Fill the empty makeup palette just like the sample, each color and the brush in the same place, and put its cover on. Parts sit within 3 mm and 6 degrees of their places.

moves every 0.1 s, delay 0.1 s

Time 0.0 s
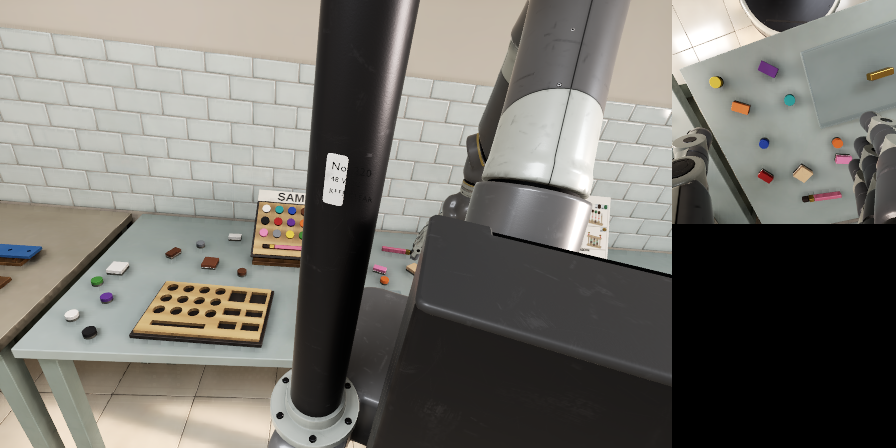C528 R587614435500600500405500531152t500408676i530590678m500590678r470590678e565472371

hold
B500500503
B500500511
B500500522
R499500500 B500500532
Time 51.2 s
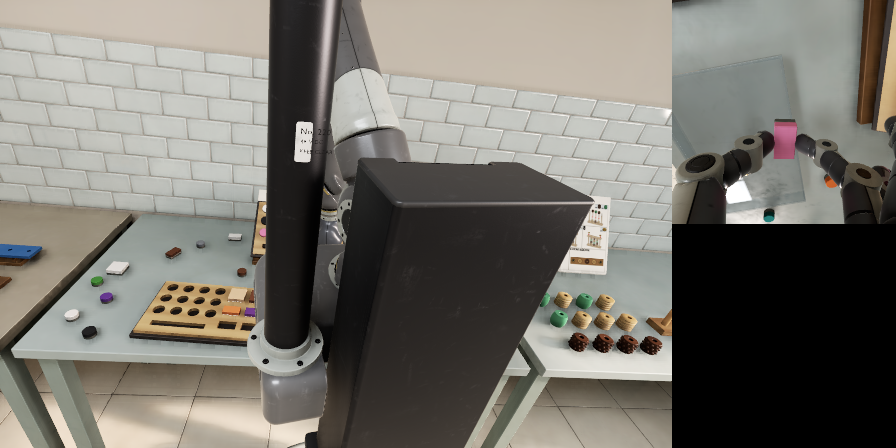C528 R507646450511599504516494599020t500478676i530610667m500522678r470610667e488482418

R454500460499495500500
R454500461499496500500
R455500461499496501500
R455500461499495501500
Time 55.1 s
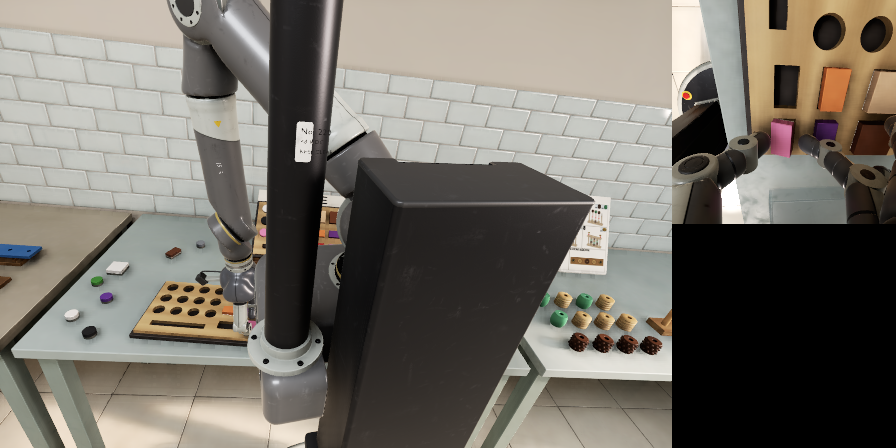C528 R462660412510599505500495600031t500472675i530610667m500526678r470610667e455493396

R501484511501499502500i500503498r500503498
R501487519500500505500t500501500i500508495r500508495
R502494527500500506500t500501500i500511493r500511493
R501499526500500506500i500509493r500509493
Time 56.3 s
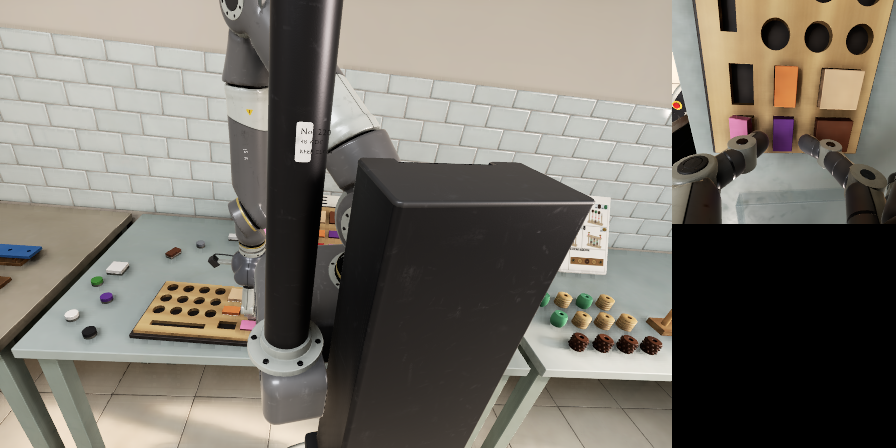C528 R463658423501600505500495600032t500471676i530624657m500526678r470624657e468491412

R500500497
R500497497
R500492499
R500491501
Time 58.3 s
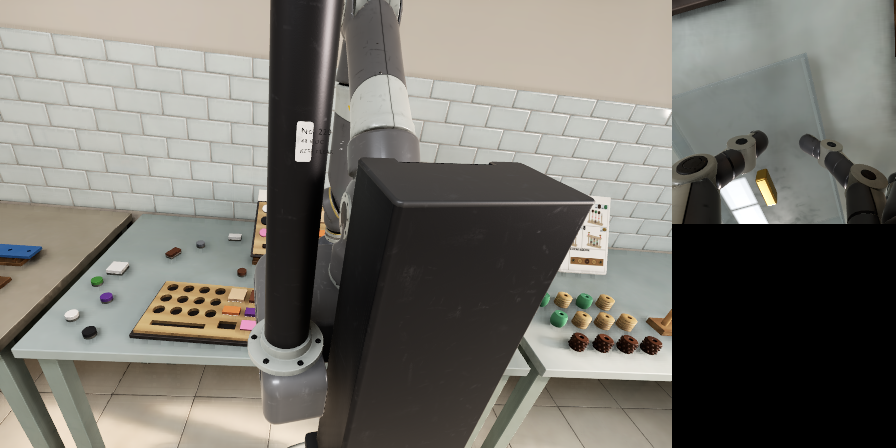C528 R518656447502600505533495594033t500470676i530624657m500527678r470624657e518488435

R555500525500509500500
R555501524500509500500
R555500525500510500500
R555500525501510499500
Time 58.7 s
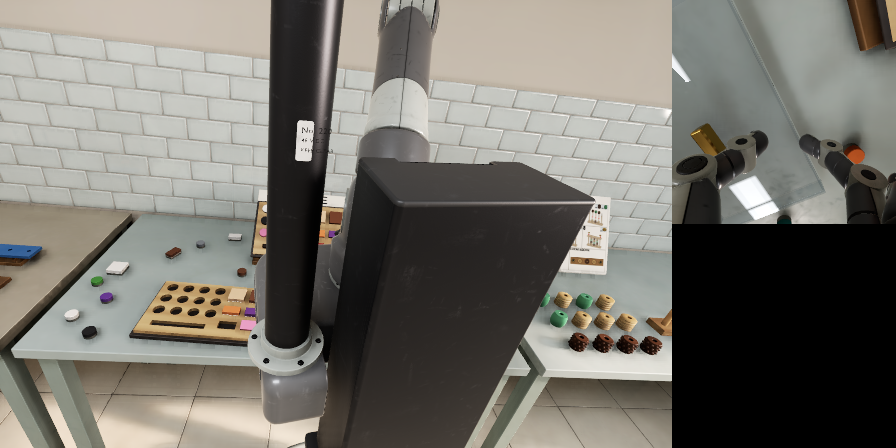C528 R543656458502600504547495588033t500470676i530624657m500527678r470624657e534490436

R555500524501509499500e530508501
R555500524500509500500
R556500525500510500500
R555501525500510499500
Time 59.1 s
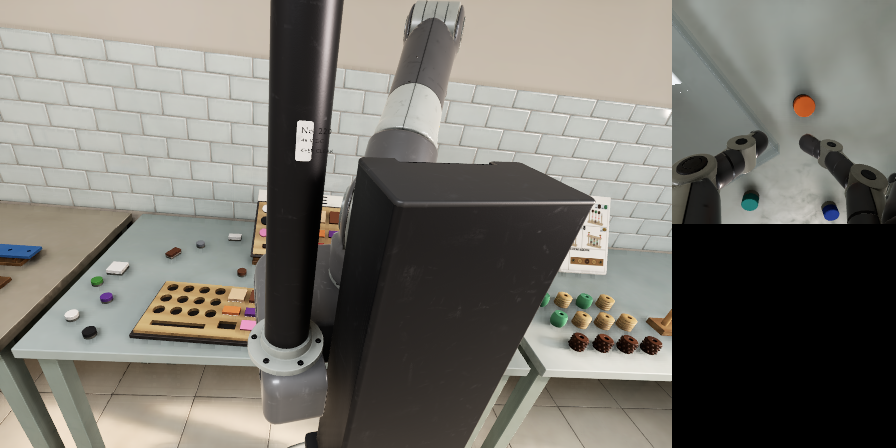C528 R567656468503600504559495581033t500470676i530624657m500527678r470624657e547494437

R554500525501509499500
R554500525501509500500
R556500525501510500500
R555501525501510499500
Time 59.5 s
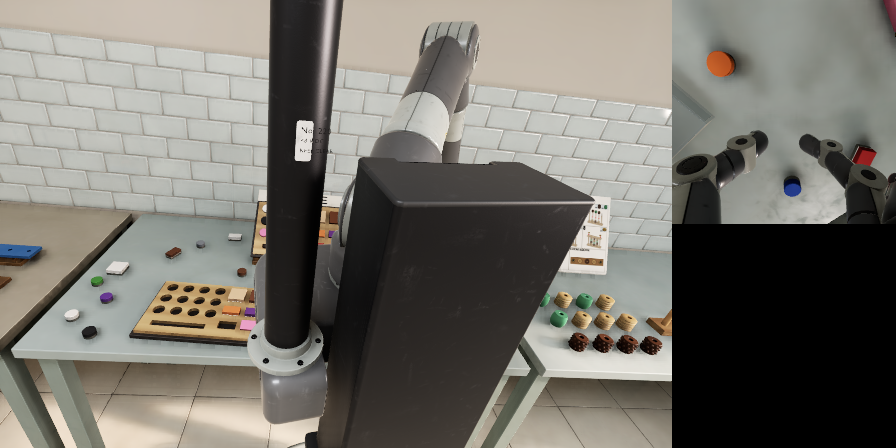C528 R592656479503600503570495571033t500470676i530624657m500527678r470624657e556502439

R553501524500509499500
R550501523500508500500
R542503519501507499500
R530505513501505499500
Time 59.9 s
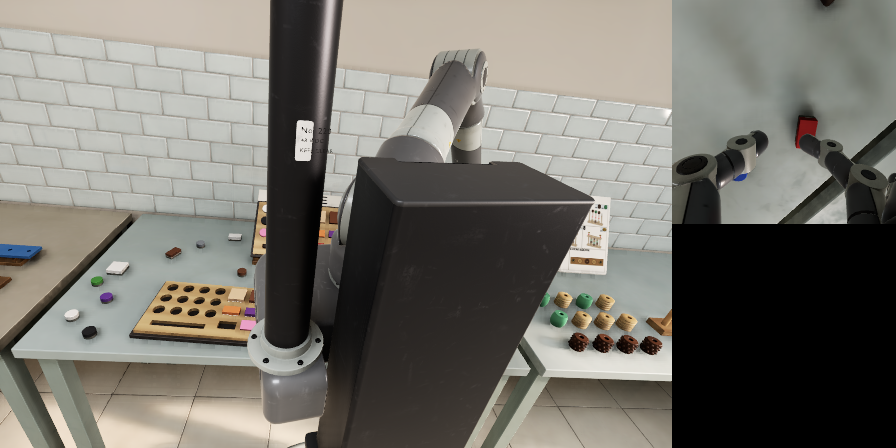C528 R614657489504600502579496562033t500470676i530624657m500527678r470624657e564513442

R515505507501503499500
R506504503
R501503501
hold
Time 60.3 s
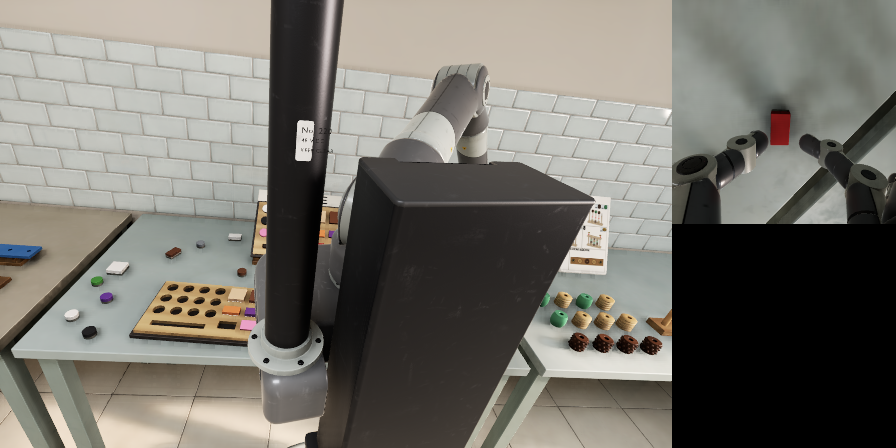C528 R618659491504600503580495559033t500470676i530624657m500527678r470624657e566517443

hold
hold
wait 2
R497504500
R495509500
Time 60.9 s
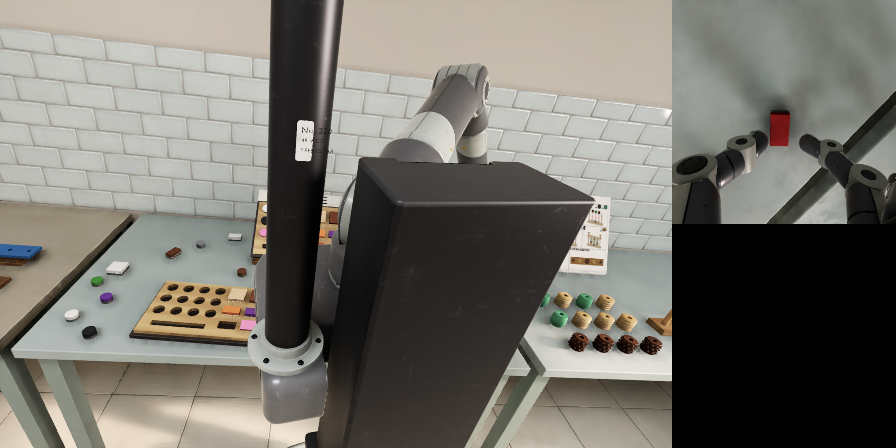C528 R618659491505600503580494559033t500470676i530624657m500527678r470624657e566517443

R496512500
R499512500t500504500m500495500
R500508500t500505500
R500504500m500495500
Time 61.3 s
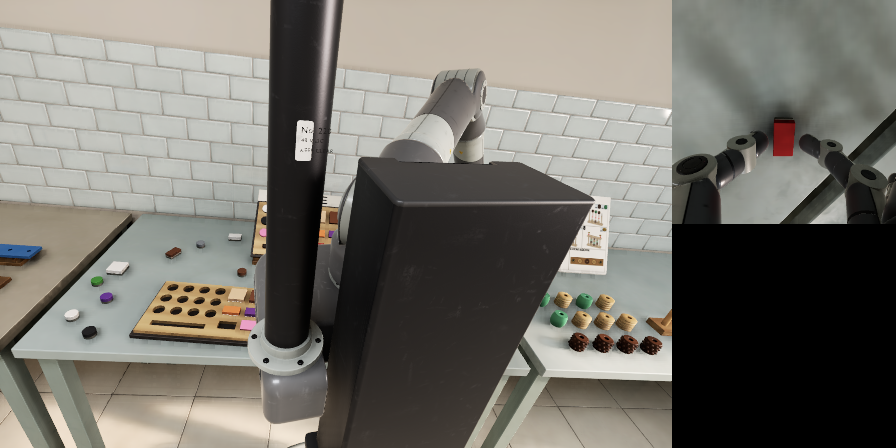C528 R616664491505600503580495559030t500472676i530624657m500525678r470624657e567520444

R500502500t500505500m500495500
Rt500505500m500495500
Rt500505500m500494500
Rt500501499i500499501m500496498r500499501
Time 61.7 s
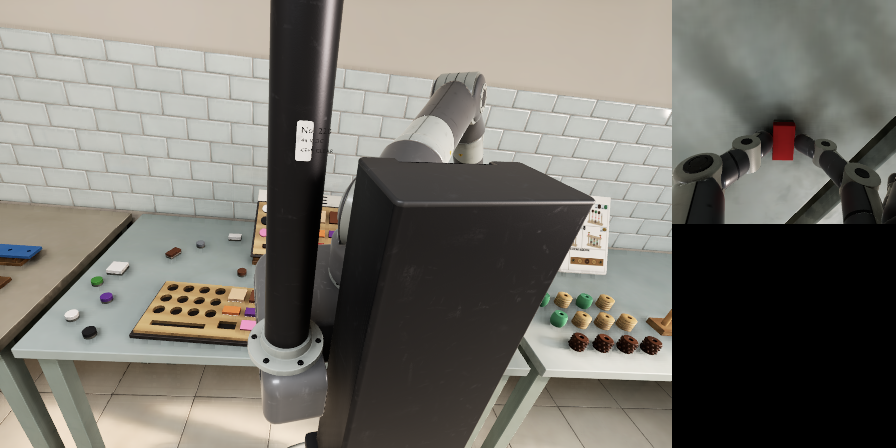C528 R616665491505600503580494559021t500477676i530624657m500521679r470624657e567521445

Rt500502499i500494505m500495498r500494505
Ri500493506r500493506
R500499500i500492506r500492506
R499491499i500493506r500493506
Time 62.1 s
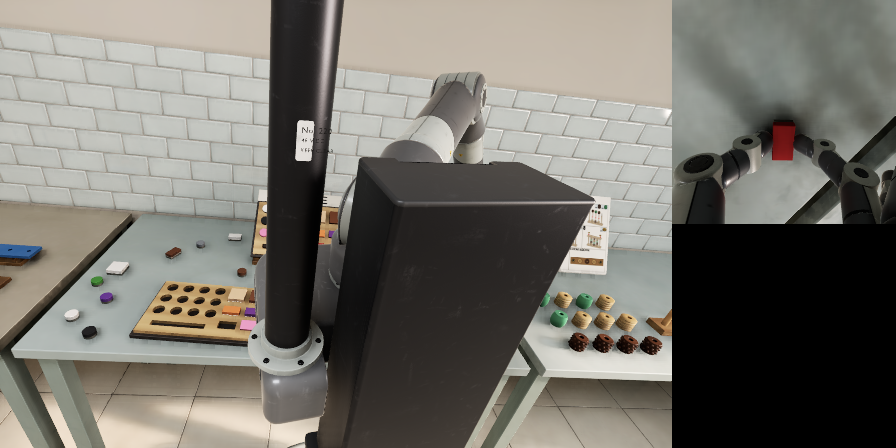C528 R616665491505600503580494560020t500476676i530618663m500520678r470618663e567521445

R495482498i500494504r500494504
R479475493500497500500
R460475486500494500500i500499500r500499500
R447482483500492500500i500499501r500499501
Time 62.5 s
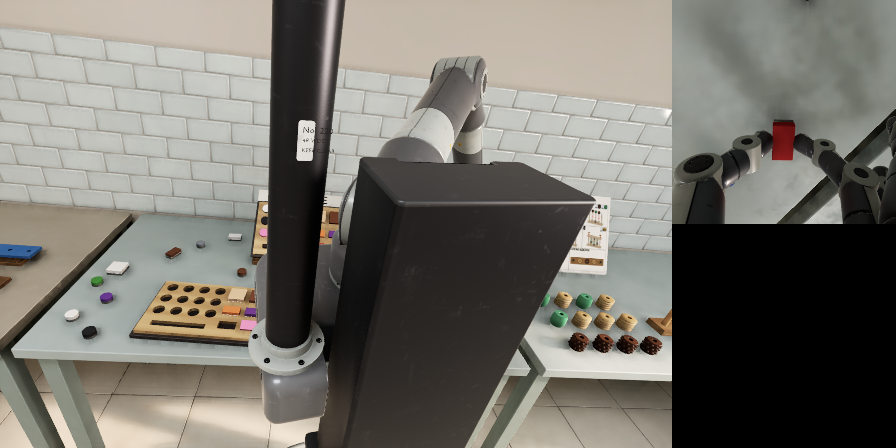C528 R607656488505600504577494563020t500476676i530612667m500520678r470612667e561509442

R441492480499491501500
R440499479499491501500
R440500479499491500500
R439500478499491500500
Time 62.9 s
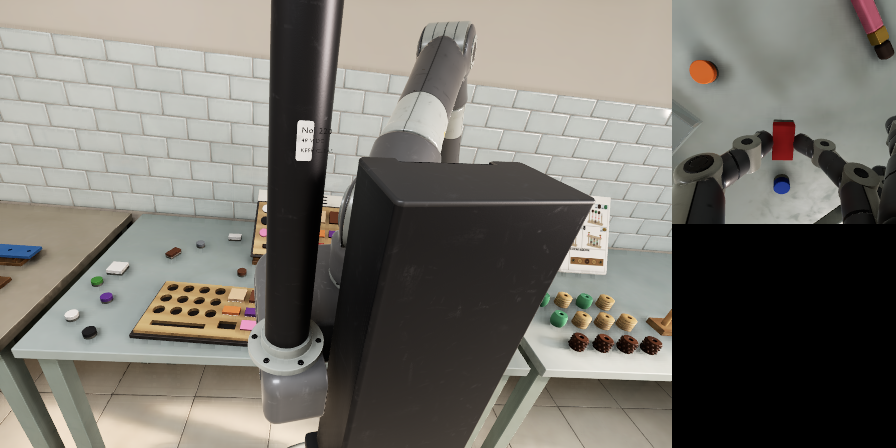C528 R581654479504600505568494573020t500476676i530611668m500520678r470611668e549498439

R439500477499491501500
R441500477499491501500
R441500476500491500500
R441500476500491500500
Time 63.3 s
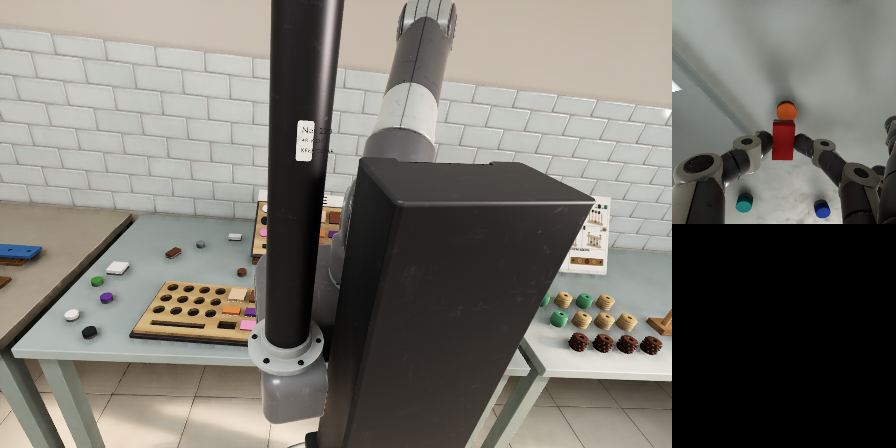C528 R555654469504600505557494582020t500476676i530611668m500520678r470611668e537491437

R441500475499491501500
R442500474499491501500
R442500473499491500500
R442500472499491500500
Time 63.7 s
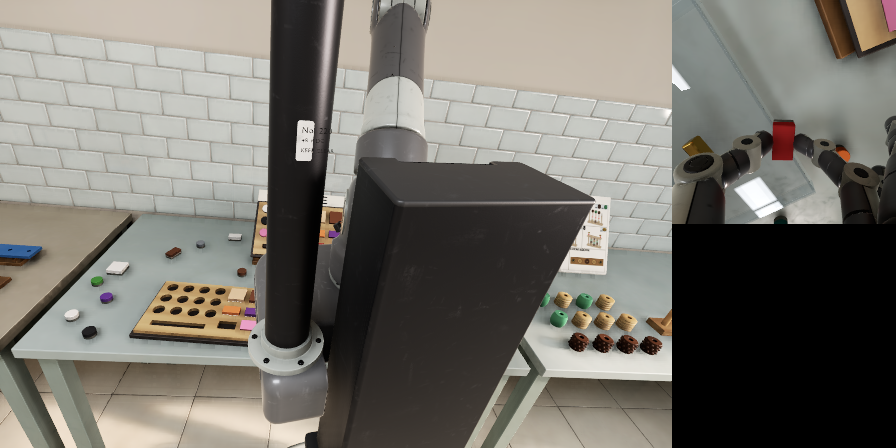C528 R529654458503600505545494589020t500476676i530611668m500520678r470611668e522488435

R443501471500491501500
R444500470500491501500
R444500469499490500500
R444500469500490500500
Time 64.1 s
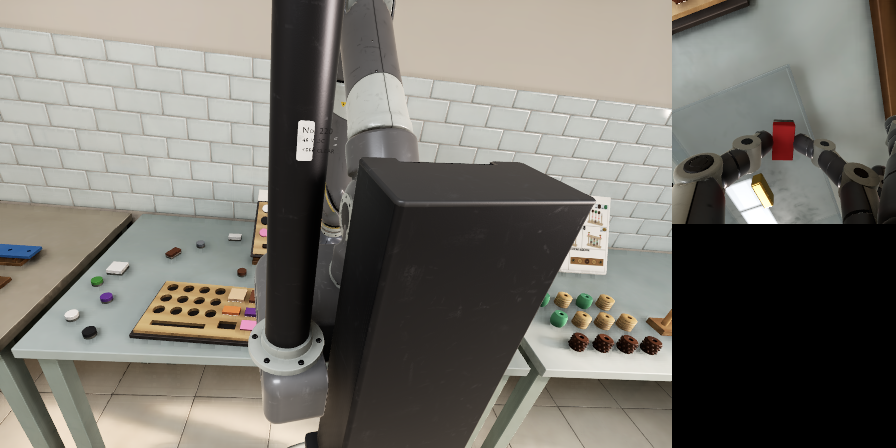C528 R503654445502600505532495595020t500476676i530611668m500520678r470611668e503486431

R444500469500491501500
R447500468499491501500
R448500468499491500500
R449500469500492500500
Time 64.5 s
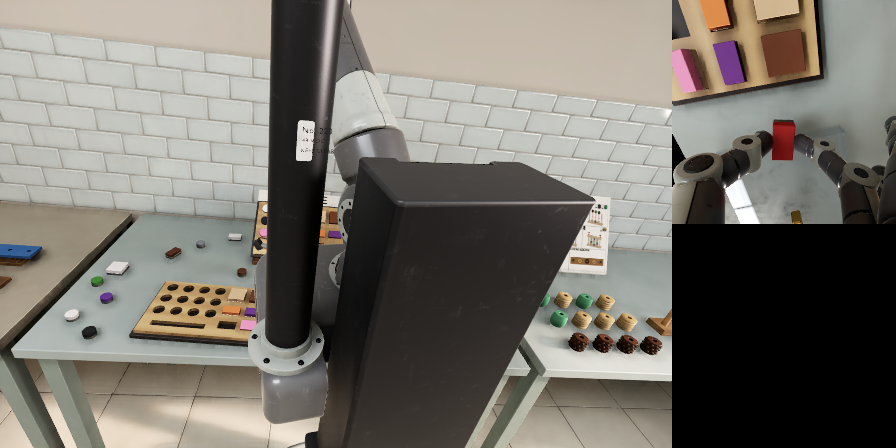C528 R480654431501600505519495598020t500476676i530611668m500520678r470611668e483486420

R451500470500492501500
R453500470500492501500
R454501470500492500500
R458502473500493500500
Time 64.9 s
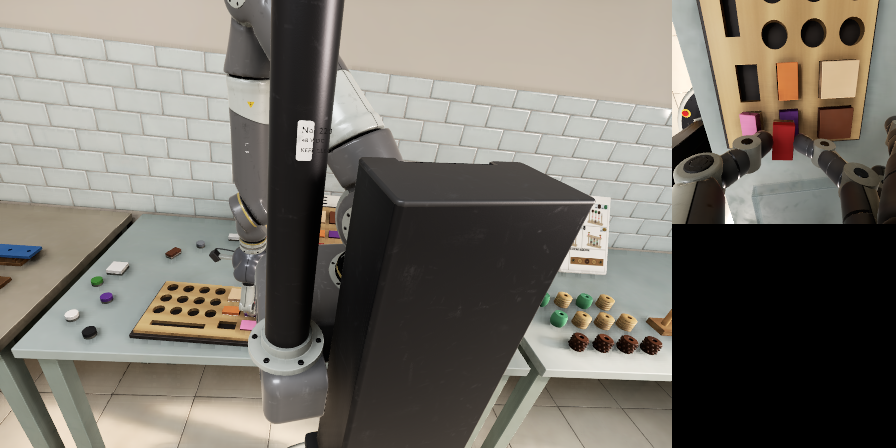C528 R458654418500600505507495600020t500476676i530611668m500520678r470611668e465487403

R466503478500494500500
R479504487
R491505494500498501500
R497504498
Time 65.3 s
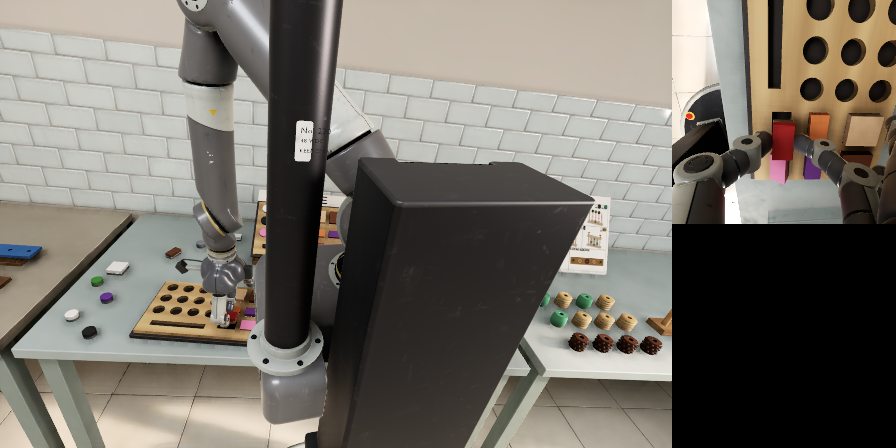C528 R448656412500600505501495600020t500476676i530611668m500520678r470611668e458490395

R500502500
hold
hold
R501503501
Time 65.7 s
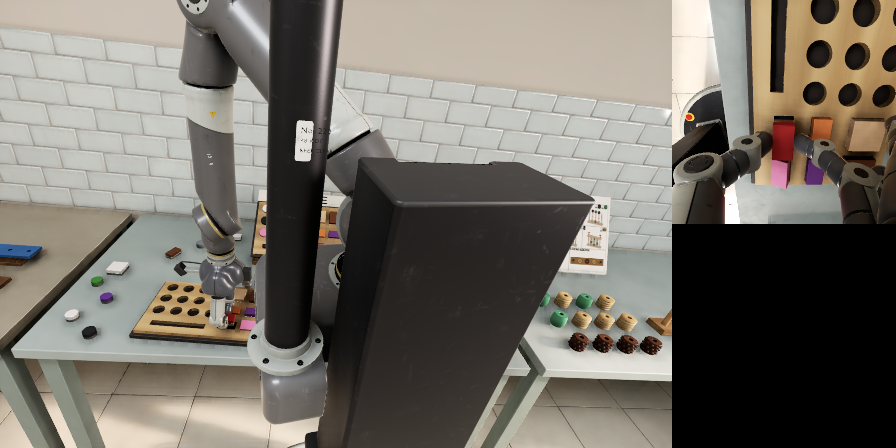C528 R448657412500600505500495600020t500476676i530611668m500520678r470611668e458490396

R502506501
R501508501
R500507500
R500504500
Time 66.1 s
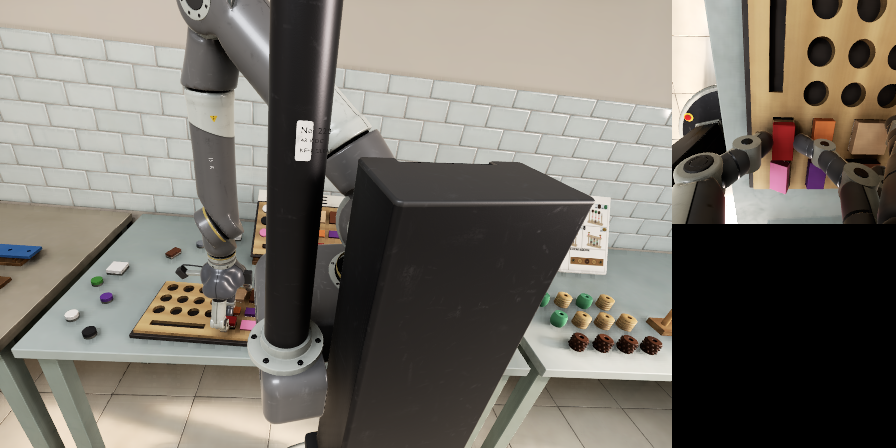C528 R448660412500600505500495600020t500476676i530611668m500520678r470611668e457493399

R500502500
hold
hold
R500501501
R500502501t500502499m500497499
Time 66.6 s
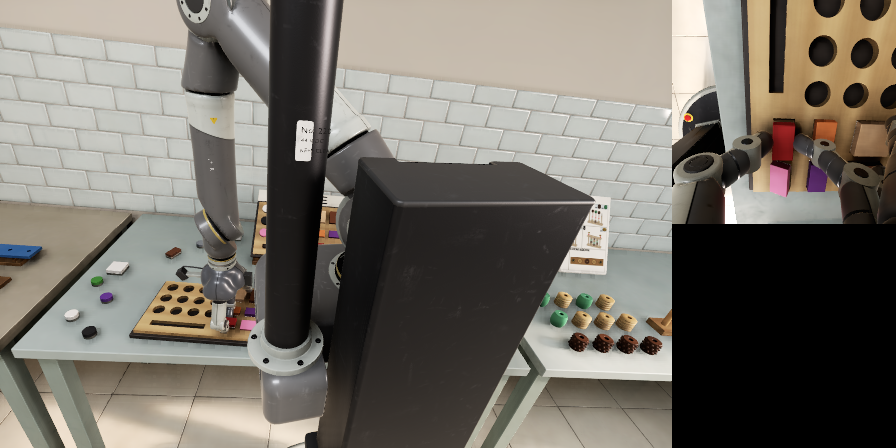C528 R448660412500600505500495600020t500476676i530611668m500520678r470611668e457493399

Rt500501500m500499500
R499501501t500499500m500501500
Rt500498500m500502500
Rt500496500m500503500
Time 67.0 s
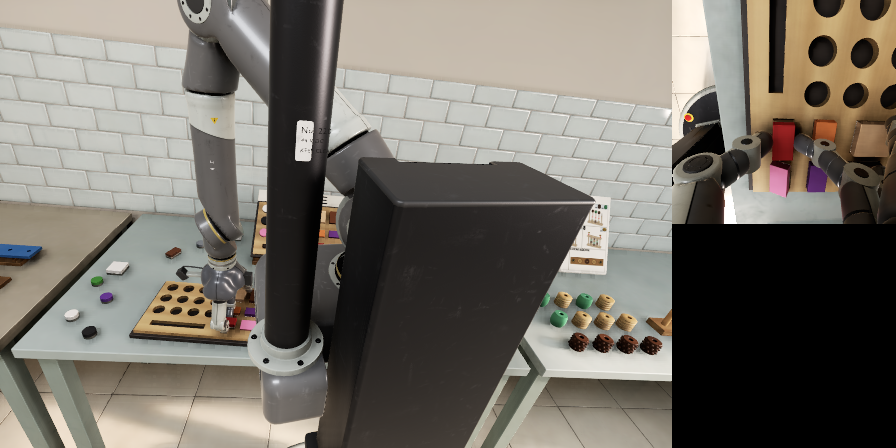C528 R448660412500600505500495600022t500476676i530611668m500521679r470611668e457493399

R500501500t500495500m500504500
Rt500495501
Rt500495501
R500501499500500499500t500495501
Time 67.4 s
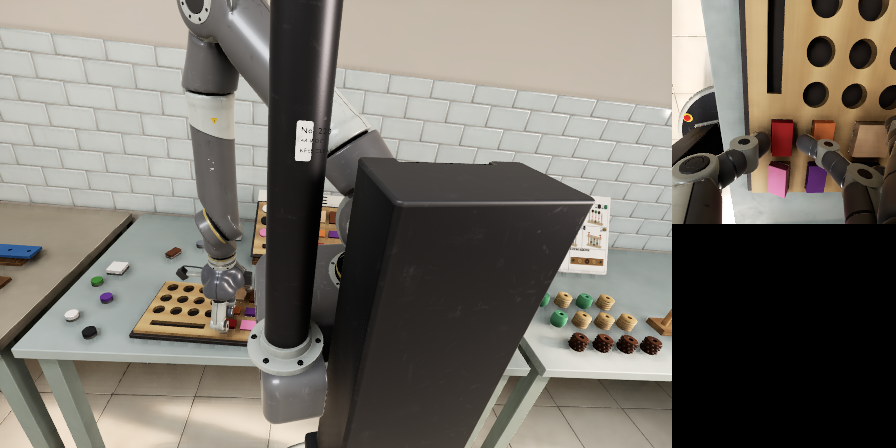C528 R448660412500600505500495600028t500473675i530611668m500525679r470611668e457493400

Rt500494501
hold
Rt500495501
Rt500495501
hold
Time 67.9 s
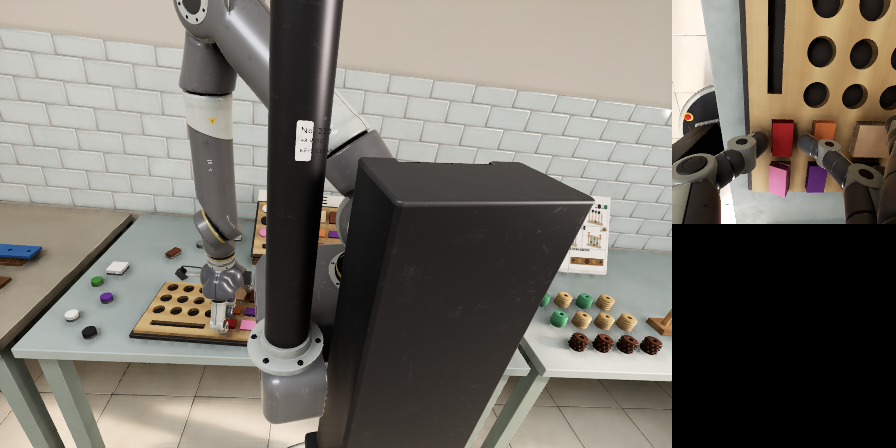C528 R448660412500600505500495600032t500470675i530611668m500525679r470611668e456493398

hold
R502494500
R505487502
R518487510t500502501i500506496m500502500r500506496
R530491517t500503500i500509493m500501500r500509493
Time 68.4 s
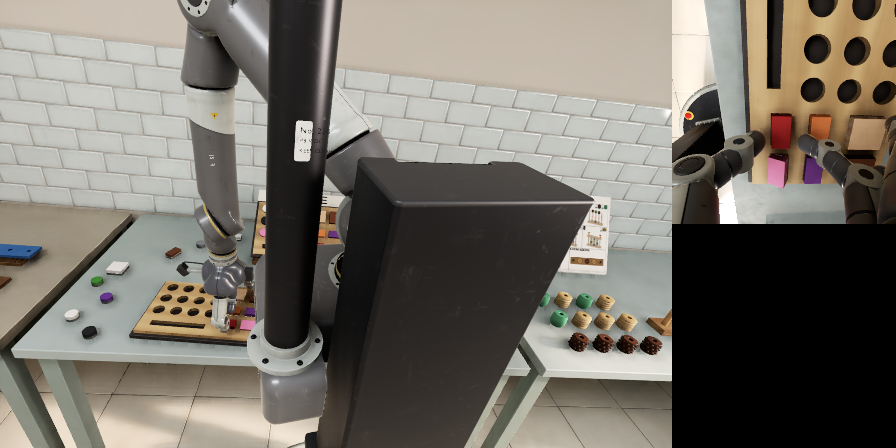C528 R451656414500600505500495600035t500467676i530613667m500526679r470613667e460489398

R531495518t500504500i500510492r500510492
R524498514i500505496r500505496
R515501508
R507501504i500505496r500505496
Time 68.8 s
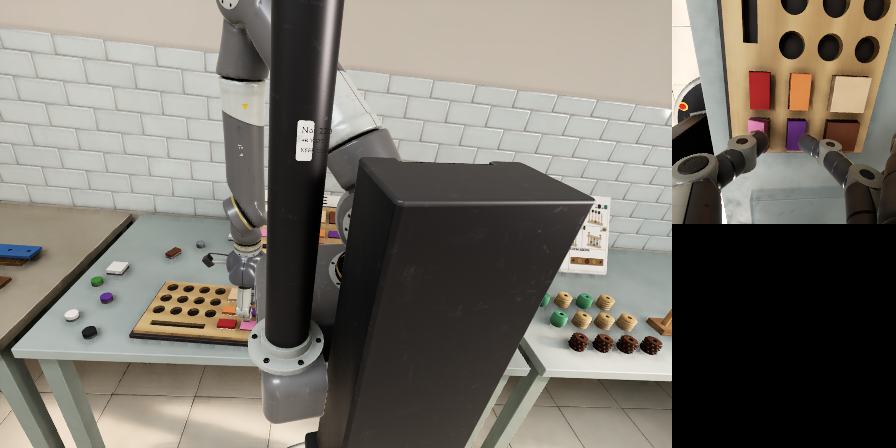C528 R462655420500600505500495600032t500471676i530621661m500526679r470621661e468488408

Ri500504496r500504496
hold
Ri500503497r500503497
R500501500i500503497r500503497
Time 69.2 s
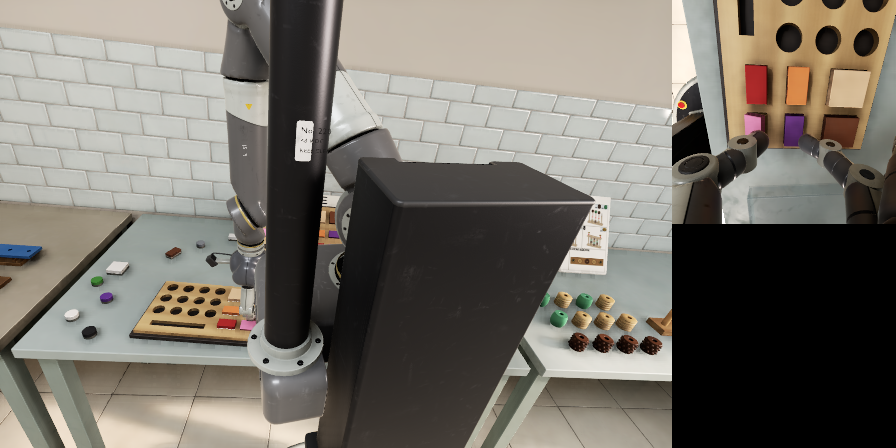C528 R462655420500600505500495600032t500471676i530621660m500526679r470621660e468488408

hold
R500502500
R500504500
R501506500i500503497r500503497
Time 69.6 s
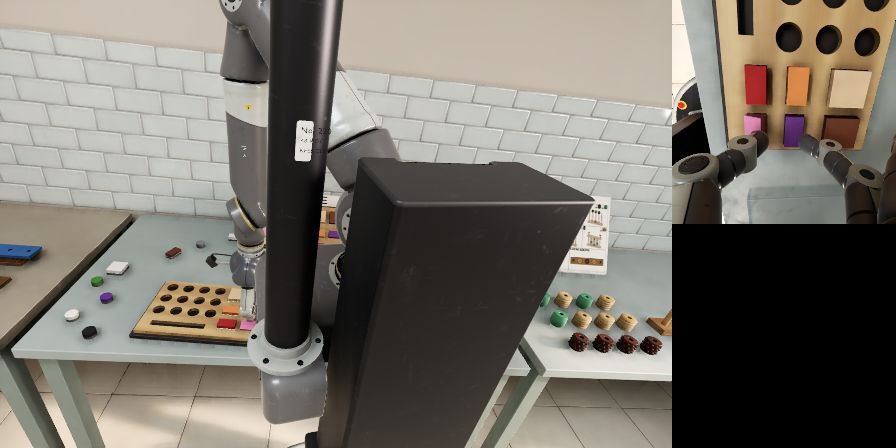C528 R462656420501600505500495600032t500471676i530620661m500526679r470620661e468489409

R501506500
R500504500
Ri500503497r500503497
R500501500
Ri500503497r500503497
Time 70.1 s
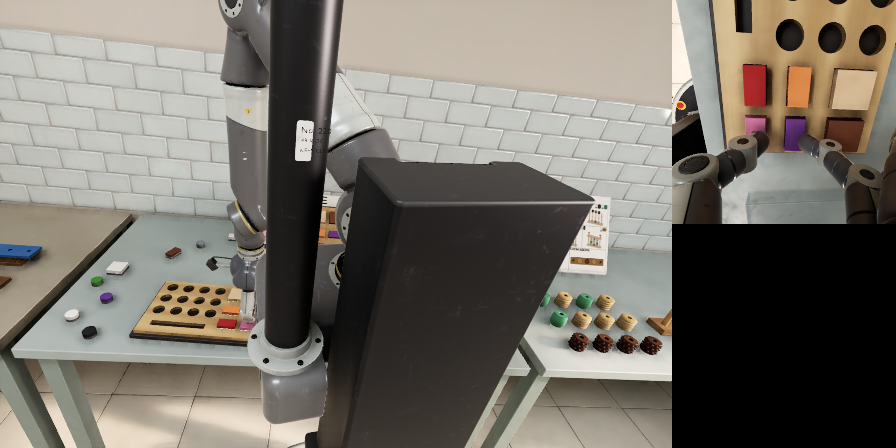C528 R462658420500600505500495600031t500472676i530618663m500526679r470618663e468490411

Rt500501500i500506494m500498500r500506494
R500495500t500502499m500496499
R500487500t500504499i500504497m500494498r500504497
R501472501t500504499i500501499r500501499
R502455503i500499500m500497499r500499500
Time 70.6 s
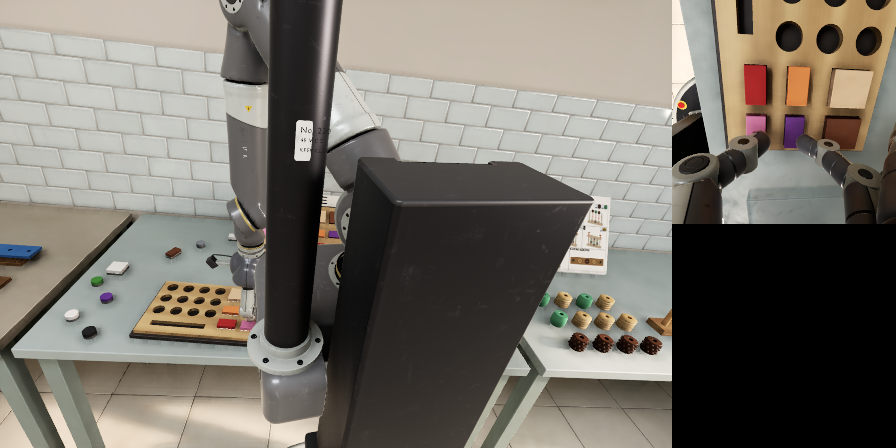C528 R463654420500600505500495600025t500474675i530620662m500522677r470619662e470484405

R503444506t500500501i500505496m500500501r500505496
R505442509t500501500i500501499m500498500r500501499
R510445517i500504496m500499500r500504496
R515449527t500501500i500503497m500502501r500503497e536478471
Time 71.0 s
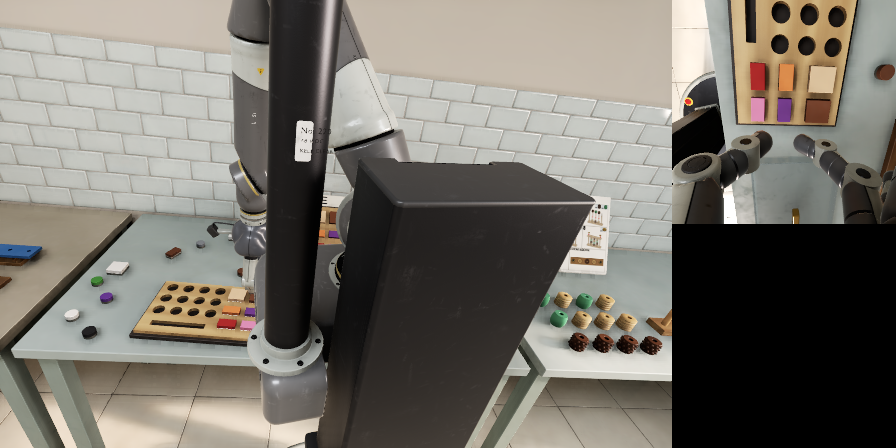C528 R464630424499600505500495600021t500475676i530621660m500520677r470621660e484468384

R521461538500501499500e528487489
R526475546e515496507
R529488552500501499500
R532496554500501499500
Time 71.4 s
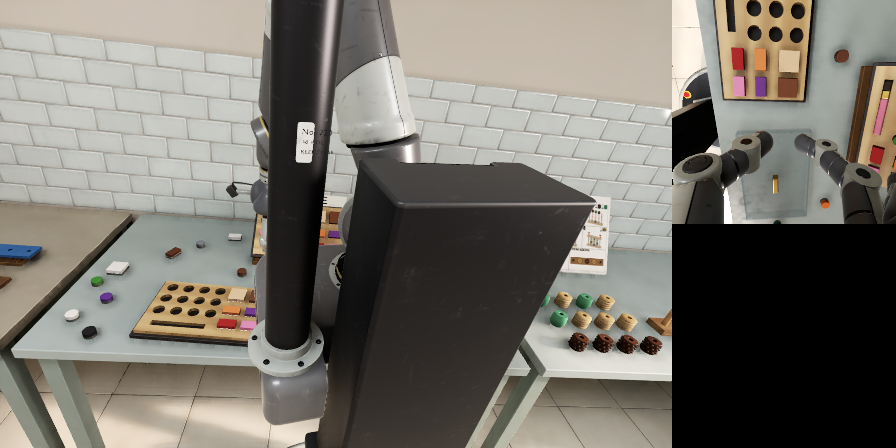C528 R474615441499600505501495600023t500476676i530624657m500522678r470624657e493465385

R534499552500502499500t500499500
R535500551
R536500549501501500500
R538500548501501500500
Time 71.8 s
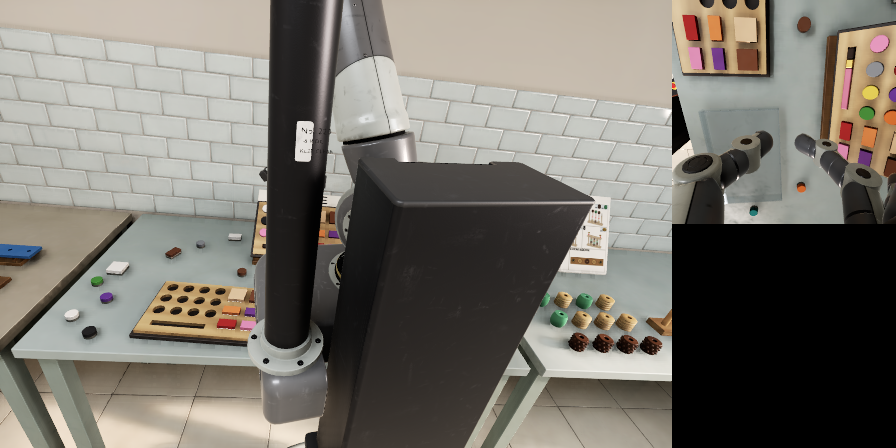C528 R489614463500600504503496600024t500475676i530624657m500522678r470624657e493469399

R541499546501501500500
R542500544
R544500542501502500500
R546500540e510515530
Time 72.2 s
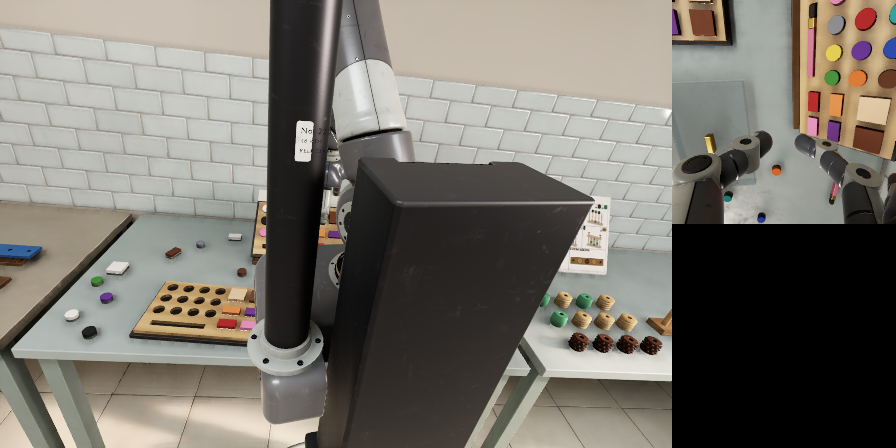C528 R507614483500600505504495600024t500475676i530624657m500522678r470624657e497475414

R548499538e513515529
R549499536501501499500
R552500534
R552500532501501500500
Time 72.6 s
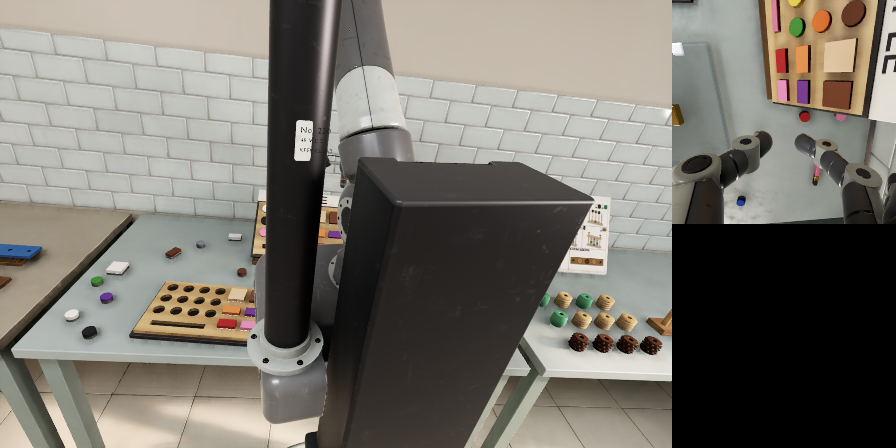C528 R529614500501600505506495600024t500475676i530624657m500522678r470624657e505482427

R553500530501502500500
R554499528
R555502526501501500500
R555507525501501500500
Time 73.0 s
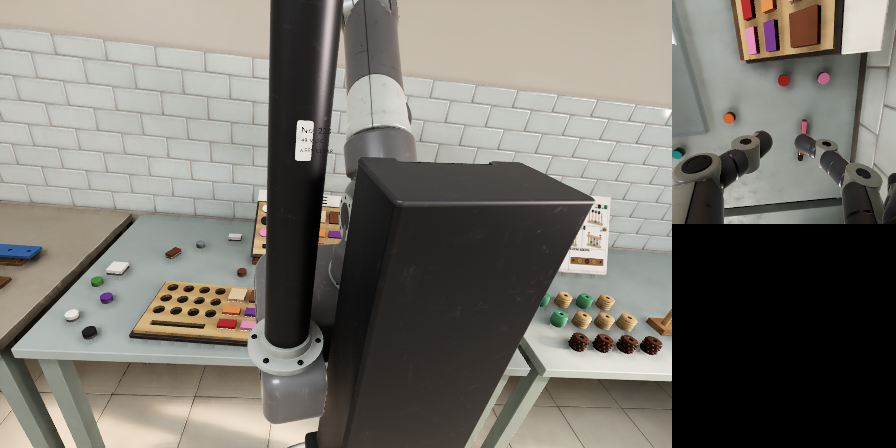C528 R553614512501600505508495600024t500475676i530624657m500522678r470624657e517491438

R550519522
R542534518501501500500
R532547513e520539524
R522554510e516540522
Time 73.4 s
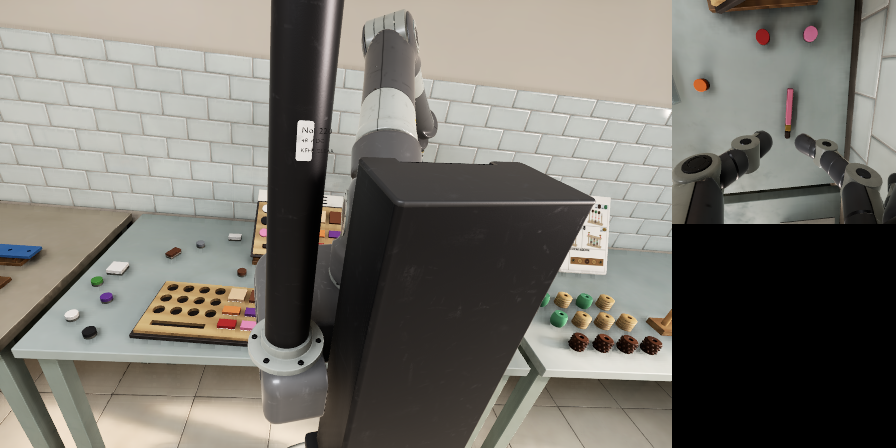C528 R574625521500600504509496599024t500475676i530624657m500522678r470624657e529506449

R513557506
R508557503
R504550502
R500538501
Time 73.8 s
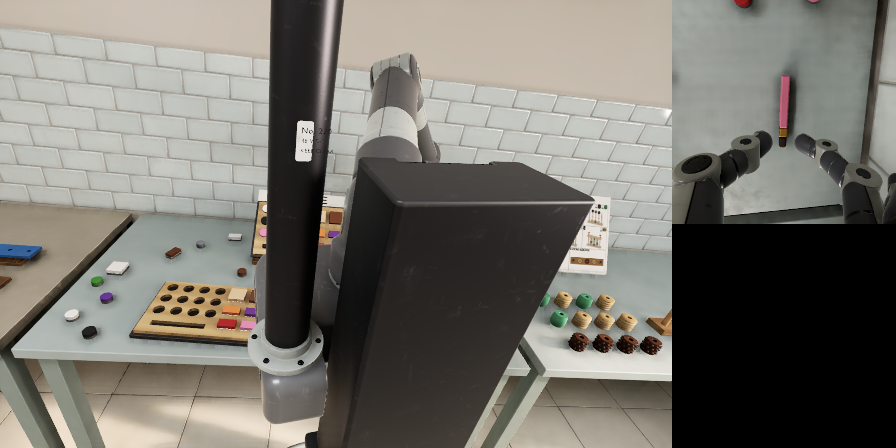C528 R580650523500600504509496599024t500475676i530624657m500522678r470624657e535523456

R499524500
R499513500
R499506500
hold
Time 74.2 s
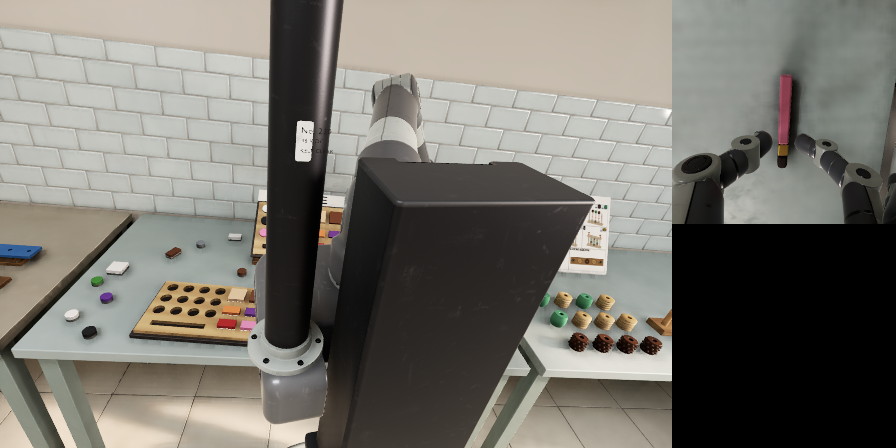C528 R580659524500600505509495599024t500475676i530624657m500522678r470624657e537528457

hold
hold
hold
R497504501
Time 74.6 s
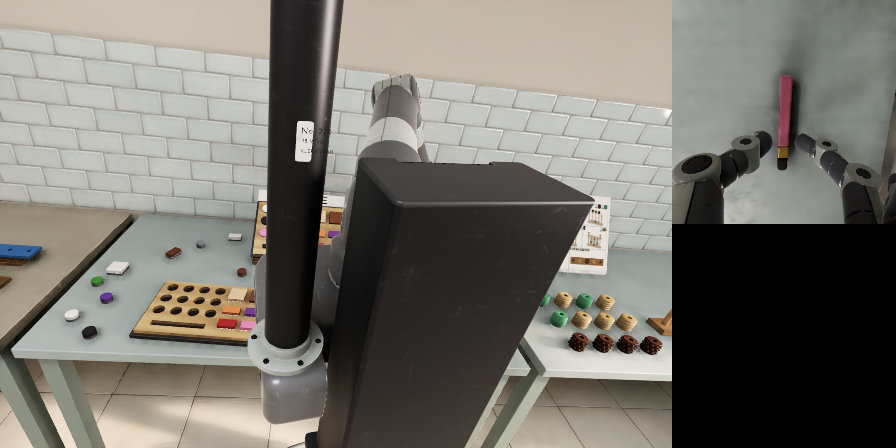C528 R580659524500600505509495599024t500475676i530624657m500522678r470624657e536527457

R495509501
R496512501
R499511500t500504500m500495500
R500508500
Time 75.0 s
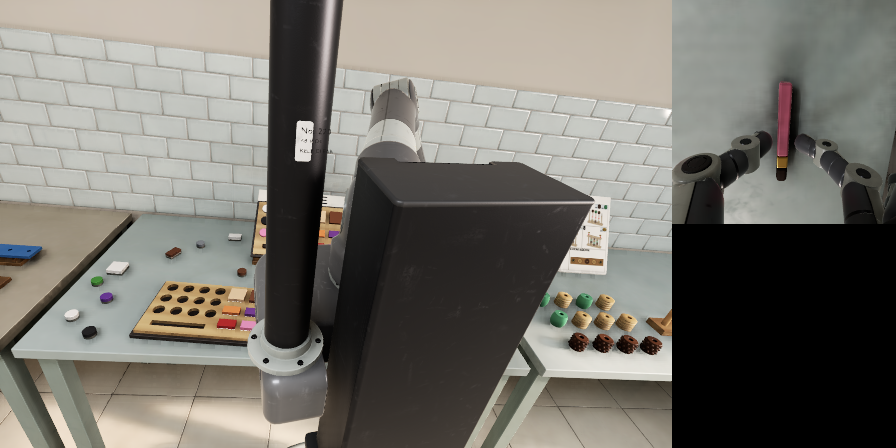C528 R578664524500600505509495599023t500476676i530624657m500521678r470624657e536531458

R500504501t500504500m500494500
R500502500t500504500m500494500
Rt500504500m500494500
R500501500t500504500m500494499
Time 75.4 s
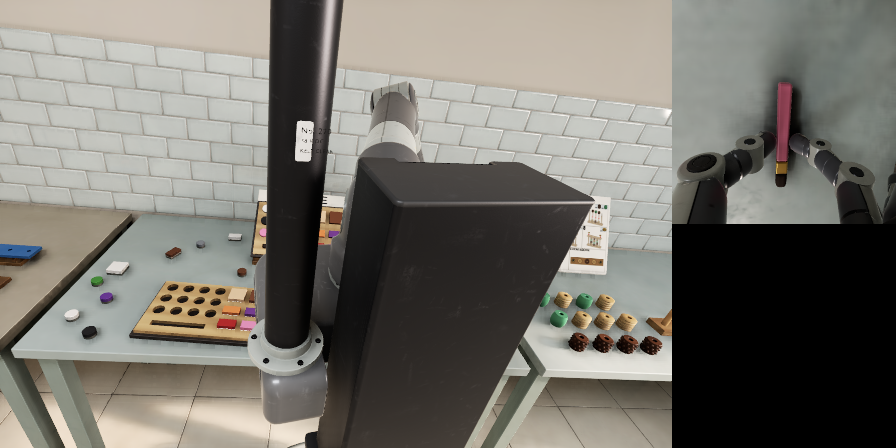C528 R578665524500600505509495599011t500480676i530624657m500515679r470624657e536532458

Rt500501500i500500501m500497499
Rt500502499i500496504m500495498r500496504
Ri500493506r500495505
R500499500i500493506r500493506
R500491500i500494505m500496498r500494505
